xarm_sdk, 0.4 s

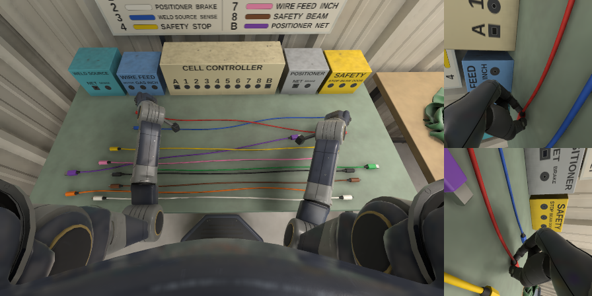R 473 -452 15, -6 -71 -71, 100 -8 0, 2, tips 15 34 124, 16 59 126, 6 44 66, -10 41 58, -21 40 53. L 565 325 15, 11 69 -71, -99 16 0, 2, tips 15 -34 124, 16 -59 125, 7 -44 66, -10 -41 58, -21 -40 53. Base. Head 0 63. Camera 96 0 620, 45 0 -89, 0 -100 0
right.set_servo_cartesian([472.7, -451.9, 14.9, -179.6, 45.1, 85.8])
right.set_gripper_position(17)
right.move_thumb(15.1, 34.5, 124.5)
right.move_index(16.1, 58.8, 125.8)
right.move_middle(6.3, 43.9, 65.8)
right.move_ring(-9.8, 41.1, 58.1)
right.move_little(-21.4, 40.3, 53.0)
left.set_servo_cartesian([564.6, 324.7, 14.8, 179.6, 44.6, -99.7])
left.set_gripper_position(20)
left.move_thumb(14.9, -34.0, 124.0)
left.move_index(15.7, -58.5, 125.5)
left.move_middle(6.8, -43.9, 65.8)
left.move_ring(-9.8, -41.0, 57.9)
left.move_little(-21.3, -40.0, 52.6)
base.move(0.0, 0.0, 0.0)
head.move(-0.1, 63.1)

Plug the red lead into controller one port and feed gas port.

right.set_servo_cartesian([443.1, -442.8, 59.9, -180.8, 45.6, 87.2])
right.set_gripper_position(0)
right.move_thumb(16.0, 43.3, 121.6)
right.move_index(17.3, 50.2, 123.3)
right.move_middle(6.3, 44.9, 63.1)
right.move_ring(-9.8, 41.9, 56.5)
right.move_little(-21.5, 41.5, 50.8)
left.set_servo_cartesian([520.3, 318.1, 59.7, 180.3, 44.7, -101.0])
left.set_gripper_position(0)
left.move_thumb(15.9, -39.9, 122.0)
left.move_index(16.7, -53.1, 123.5)
left.move_middle(6.8, -44.9, 63.4)
left.move_ring(-9.9, -42.6, 56.7)
left.move_little(-21.1, -40.5, 51.5)
base.move(-0.2, 0.0, 0.0)
